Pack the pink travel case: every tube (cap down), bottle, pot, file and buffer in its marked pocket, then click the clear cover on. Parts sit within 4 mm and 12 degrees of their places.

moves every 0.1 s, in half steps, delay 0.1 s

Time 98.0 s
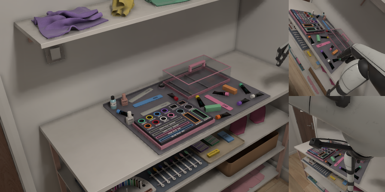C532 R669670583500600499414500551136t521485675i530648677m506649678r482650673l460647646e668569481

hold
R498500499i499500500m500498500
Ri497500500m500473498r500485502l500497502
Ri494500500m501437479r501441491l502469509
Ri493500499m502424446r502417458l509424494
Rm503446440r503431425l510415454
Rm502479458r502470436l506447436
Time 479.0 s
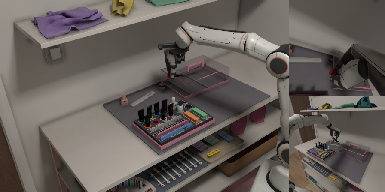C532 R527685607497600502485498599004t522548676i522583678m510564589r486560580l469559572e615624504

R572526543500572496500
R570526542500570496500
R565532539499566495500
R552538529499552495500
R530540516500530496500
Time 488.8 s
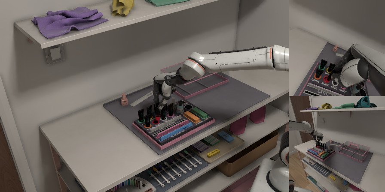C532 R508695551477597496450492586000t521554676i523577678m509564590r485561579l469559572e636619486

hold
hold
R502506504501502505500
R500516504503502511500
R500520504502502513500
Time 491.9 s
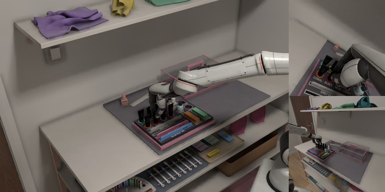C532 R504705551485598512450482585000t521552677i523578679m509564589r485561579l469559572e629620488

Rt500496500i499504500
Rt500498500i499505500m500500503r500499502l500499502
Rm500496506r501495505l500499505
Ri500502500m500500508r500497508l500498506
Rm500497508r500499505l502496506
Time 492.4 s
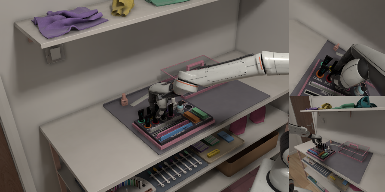C532 R504705551485598512450482585003t521549677i522583678m509563592r486559582l468558575e629620488

Rm499500509r500500503l502497505
R503496499m499500507r500500503l501499505
R503478499m500500503r500500503
R502456501m500501502r500500503
R502448501r500500503l501500501
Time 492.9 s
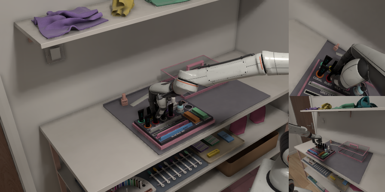C532 R504704551485598512450482585002t521549677i523584678m509561604r486557590l469555583e629620488

R502456501r500500503
R501474498
hold
R502498501r500500501
hold
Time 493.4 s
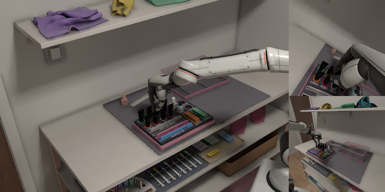C532 R504694551485598512450482585002t521549677i523584678m509562605r486557593l470555584e631620487

hold
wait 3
R503498502
hold
hold
hold
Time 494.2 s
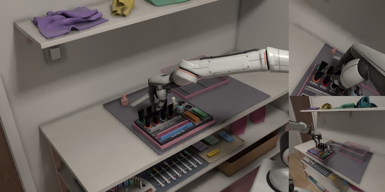C532 R504694551485598512450482585002t521549677i523584678m509562605r486557594l470555584e631620487

R516488528503492488500t500496500i499504500
R531480561505484477500t500490500i499510500
R533484592507482474500t500485500i499515500
R526496607508484475500t500485500i499515500
R515510614508486479500t500491500
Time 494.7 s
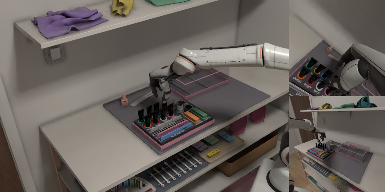C532 R510692566500599514439489578020t521537677i522595678m509562605r486557594l470555584e628620489

R508518619507490485500
R505524620507492488500
R506524618509492489500
R504524617509492489500
R502524616509494489500
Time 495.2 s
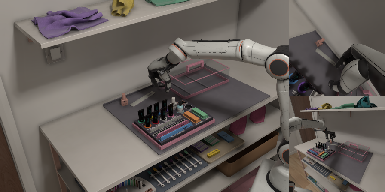C532 R513698598513597519430495571030t521531677i521602678m509562605r486557594l470555584e614624502

R503526619509494489500
R502524616509492489500
R503522614511492490500
R505522608510494492500
R504518586509494494500
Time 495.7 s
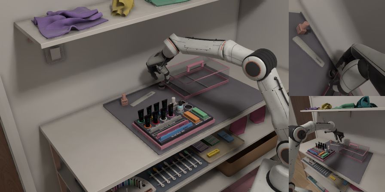C532 R514704630523594526425500566030t521531677i521602678m509562605r486557594l470555584e600634520

R501512557508496495500
R500502528
R500498507
hold
R499498497
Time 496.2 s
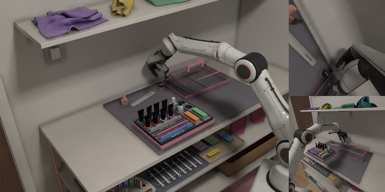C532 R514707641526592529424501564030t521531677i521602678m509562605r486557594l470555584e596642529

hold
hold
R499498497
hold
hold
R501498498
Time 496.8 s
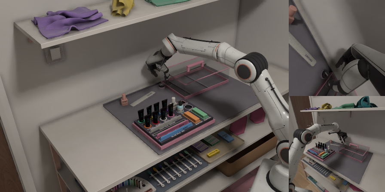C532 R514707641525592530424500564030t521531677i521602678m509562605r486557594l470555584e596641528

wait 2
R504516498
R507536500
R507546500
R504540498
R501532498
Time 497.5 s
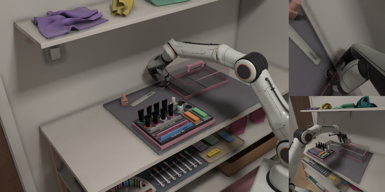C532 R515715641525592529424501564030t521531677i521602678m509562605r486557594l470555584e596641529

R501524498
R503512499
hold
hold
R501498498
Rt500505500i500496500
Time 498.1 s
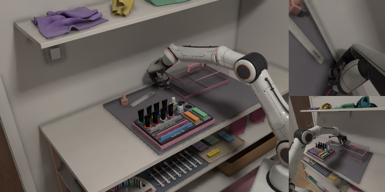C532 R515719641525592530423500564030t521531677i521602678m509562605r486557594l470555584e596642529

Rt500507500i500494500
Ri500494500
Rt500505500i500494500
Rt500504500i500494500
Rt500504500i500494500
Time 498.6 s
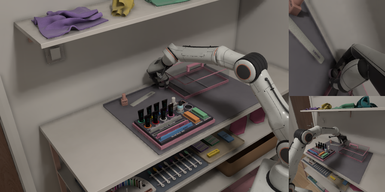C532 R515719641525592530423500564019t521538677i522595679m509562605r486557594l470555584e596642529

Rt500505500i500493500
Rt500503499i500496499
Rt501508498i501491497m500500498r500500497l500501498
Rt501514496i502486495m500500495r500500496l501500496
Rt501516496i502485496r500500496l501501496
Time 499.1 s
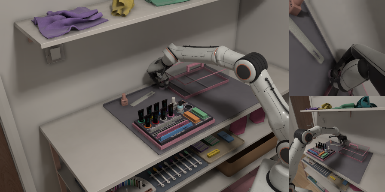C532 R515719641525592530423500564015t521540677i522591678m509562604r486557592l470556583e596642529

Rt501517496m500500495r500500496l501501496
Rm500500496r500500496l501501496
Rt502516496m500500496r500501496l500501497
Rm500500496r500501496l500501497
Rm500500496r500501496l500501497
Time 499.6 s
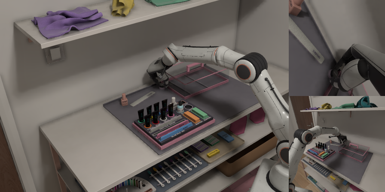C532 R515719641525592530423500564014t521541677i522591678m509562597r486557585l470557577e596642529

Rm500500496r499501496l500501497
Rm500500496r499501497l500501497
R503498499
Rm500501497r500502498l500501499
hold
